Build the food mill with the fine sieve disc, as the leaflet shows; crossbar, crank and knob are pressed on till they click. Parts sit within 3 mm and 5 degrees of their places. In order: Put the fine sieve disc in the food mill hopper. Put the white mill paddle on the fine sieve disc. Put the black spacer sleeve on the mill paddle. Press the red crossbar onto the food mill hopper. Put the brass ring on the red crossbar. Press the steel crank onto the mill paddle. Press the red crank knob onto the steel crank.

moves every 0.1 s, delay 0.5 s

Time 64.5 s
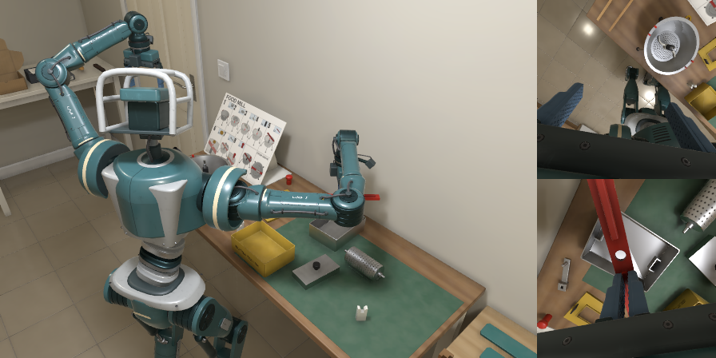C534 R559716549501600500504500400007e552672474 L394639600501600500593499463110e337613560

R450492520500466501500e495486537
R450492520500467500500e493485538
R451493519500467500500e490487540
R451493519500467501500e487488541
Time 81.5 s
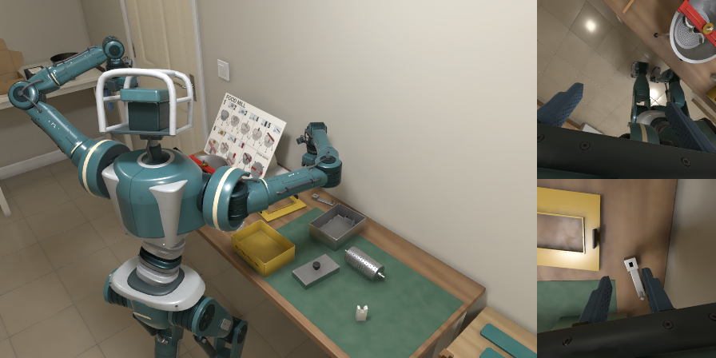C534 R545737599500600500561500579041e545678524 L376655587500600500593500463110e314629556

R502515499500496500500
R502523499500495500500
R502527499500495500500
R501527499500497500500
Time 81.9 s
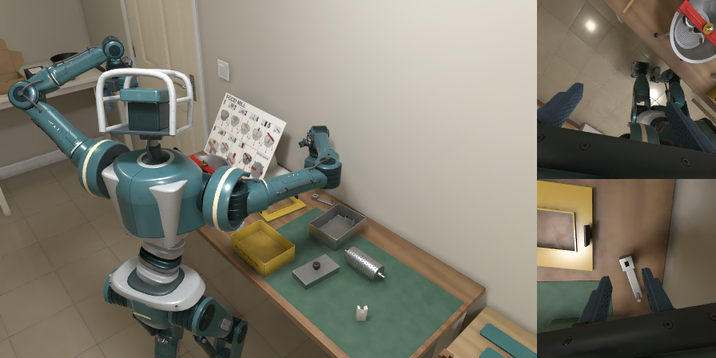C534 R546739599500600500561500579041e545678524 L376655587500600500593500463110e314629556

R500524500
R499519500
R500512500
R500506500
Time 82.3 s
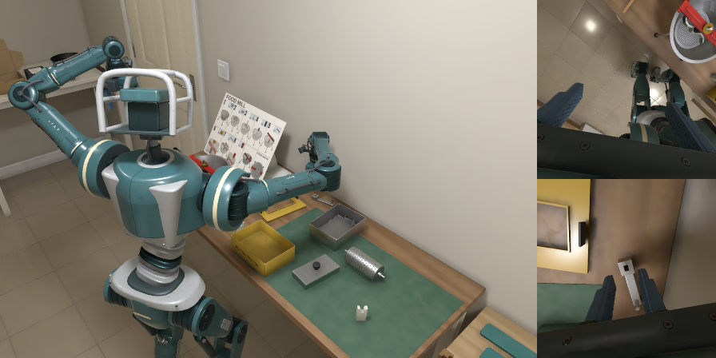C534 R547747599500600500556500583031e544681524 L376655587500600500593500463110e314629556

hold
hold
hold
R500500500500500500469
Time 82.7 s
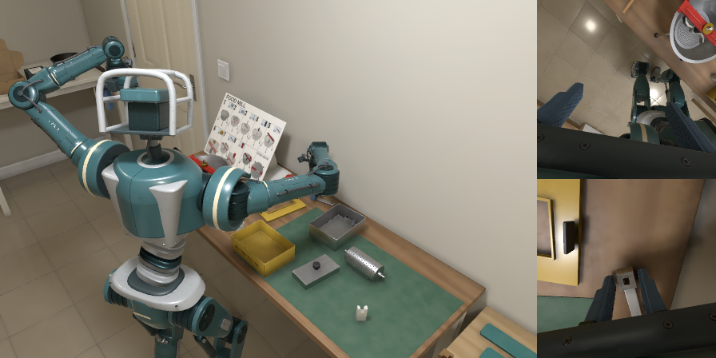C534 R547756599500600500555500584031e544685525 L376655587500600500593500463110e314629556

hold
hold
hold
R500495500
R500486500e501490500
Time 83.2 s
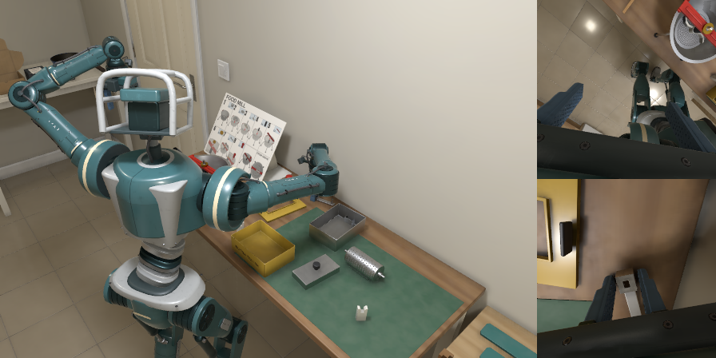C534 R547757599500600500555500584027e543686525 L376655587500600500593500463110e314629556

R499474500
R496465499
R487462500
R475462501
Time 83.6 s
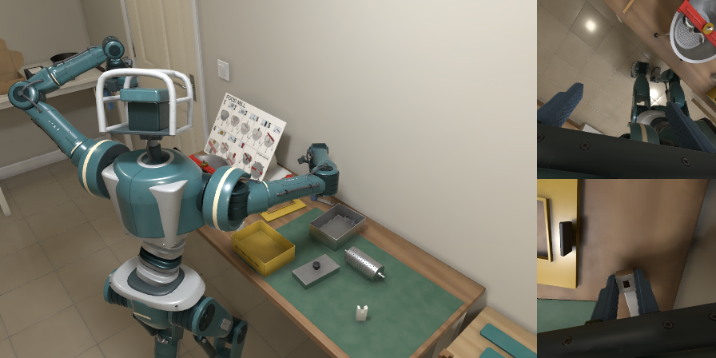C534 R547756599500600500555500584022e543686525 L376655587500600500593500463110e314629556

R464466501500501500500
R457470500500502500500
R455474500499503500500
R454476501499503500500
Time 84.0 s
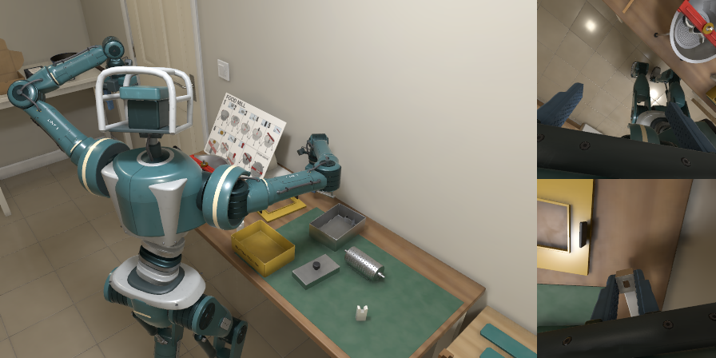C534 R544742599500600500555500584022e545679524 L376655587500600500593500463110e314629557

R452478501500503500500
R451479501500504501500e489487515
R451480501500504501500
R451482501500503500500
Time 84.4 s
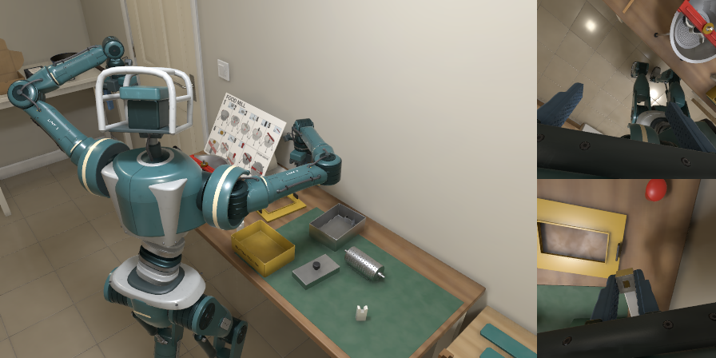C534 R529730599500600501557499582022e544675524 L376655587500600500593500463110e314629557

R450483501500503500500
R450483501500504500500
R450484501500504500500
R450485501500503500500
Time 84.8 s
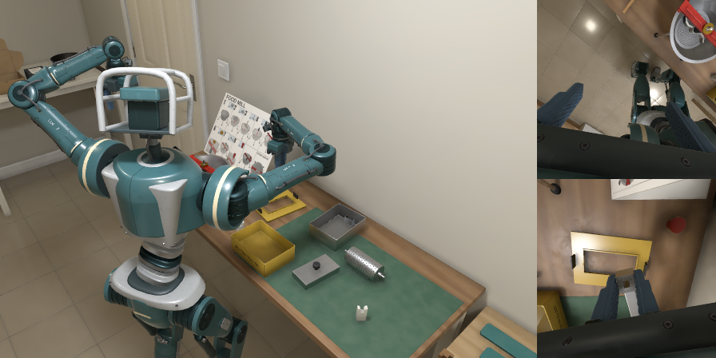C534 R505720600500600500562500579022e539668532 L376655587500600500593500463110e314629556

R450485501500503501500
R449486501500504501500
R449487501500503500500
R449488501500502500500
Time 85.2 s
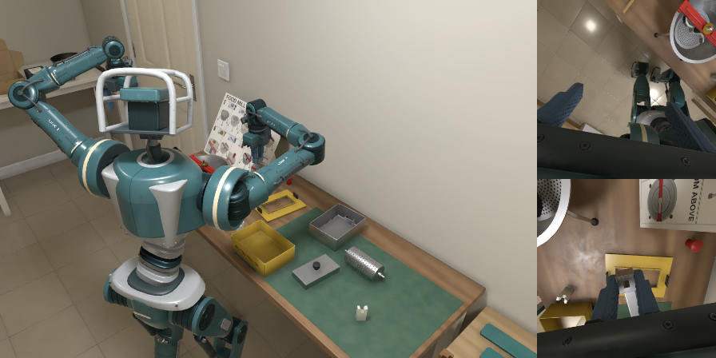C534 R483712600500600500566499575022e530664542 L376655587500600500593500463110e314629556

R450490501500502500500e463488517
R452491501500502500500
R460495501
R472500500
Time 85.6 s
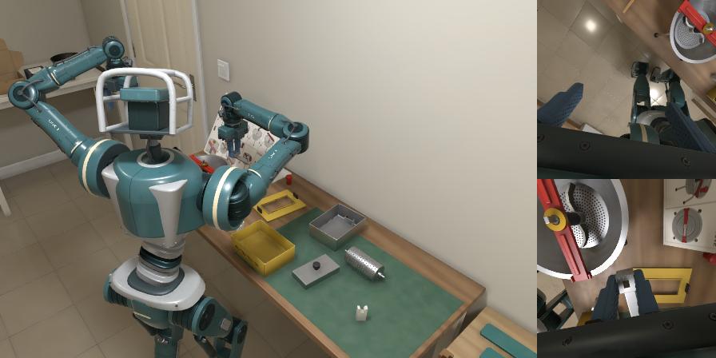C534 R461706601500600500570500572022e517660551 L376655587500600500593500463110e314629556

R484502500
R494501500
hold
R500500500
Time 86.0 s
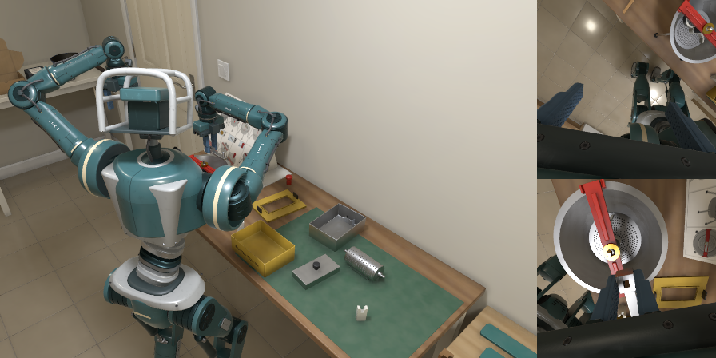C534 R440702601501600500571500570022e501656558 L376655587500600500593500463110e314629556

hold
R500505501
R501515501
R501520500
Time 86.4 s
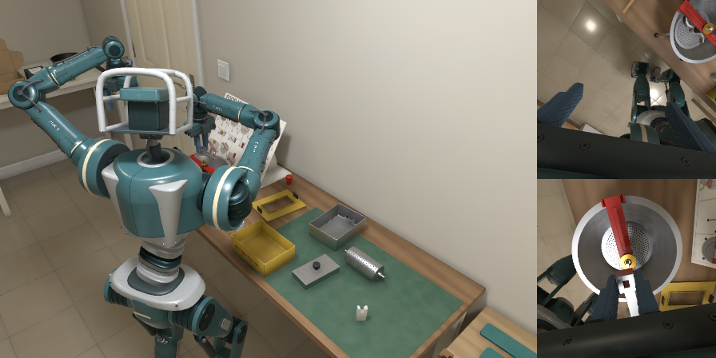C534 R436703601500600500571500570022e498656559 L376655587500600500593500463110e314629556

R501519500500501500500
R501516500
R500513500
R500508500
R500503500
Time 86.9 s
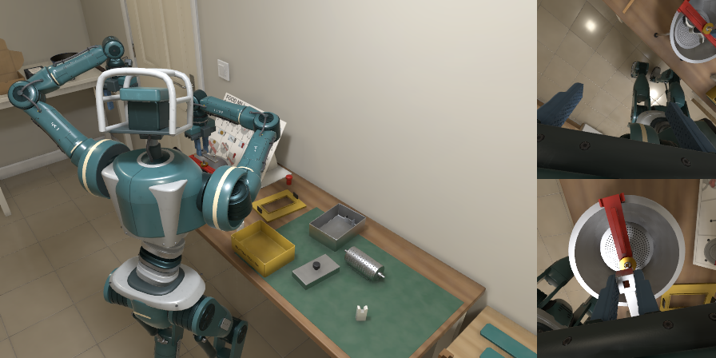C534 R436708601500600500571500570022e499659560 L376655587500600500593500463110e314629556

hold
hold
R500504500
R500508500
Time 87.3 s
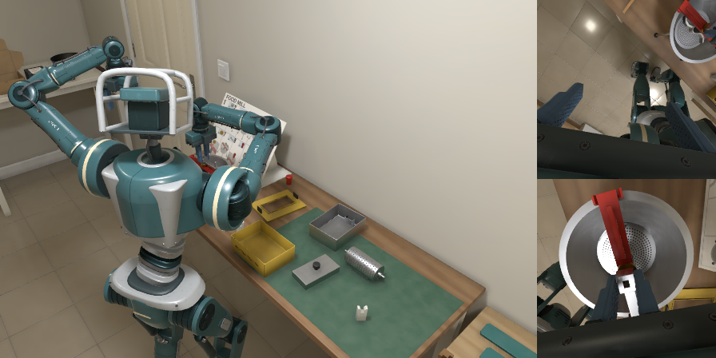C534 R436714601500600500572500570022e499661560 L376655587500600500593500463110e314629556

R500510500
R500510500
R500514500
R500517500
hold
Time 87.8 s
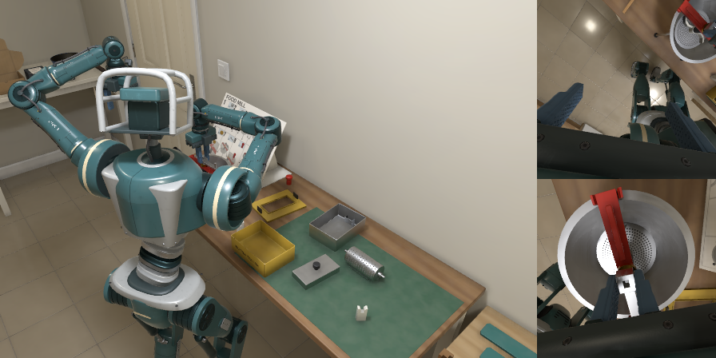C534 R436715601500600500572500570022e499662560 L376655587500600500593500463110e314629556

R500517500
hold
hold
R500510500
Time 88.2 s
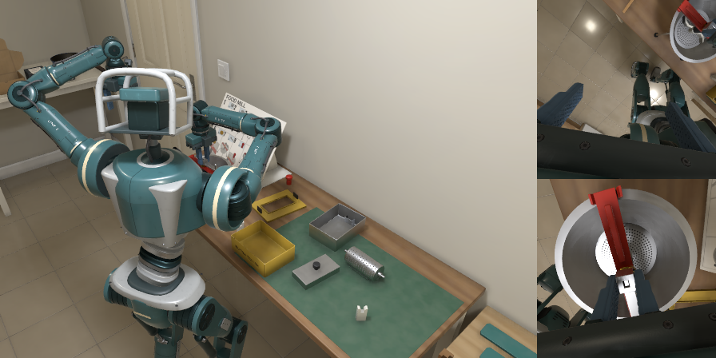C534 R436716601500600501572499570022e499662560 L376655587500600500593500463110e314629556

R500503500
R500499500
R499497500
R499496500
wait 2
R500499499
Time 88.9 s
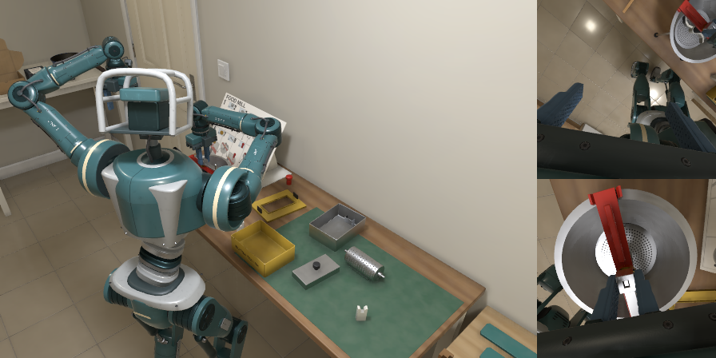C534 R436716602500600500572500570022e500662560 L376656587500600500593500463110e314629556

R500500499500500500513
hold
R500501500
hold
R500499500
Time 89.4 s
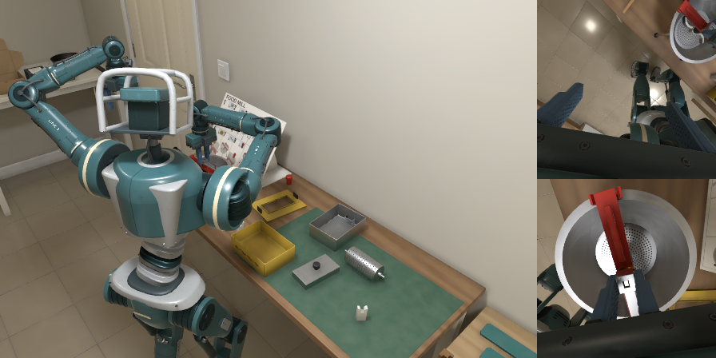C534 R436716602500600500572500570022e499662560 L376655588500600500593500463110e314629556

R500490500
R500480500
R503475500
R508474500500500500516
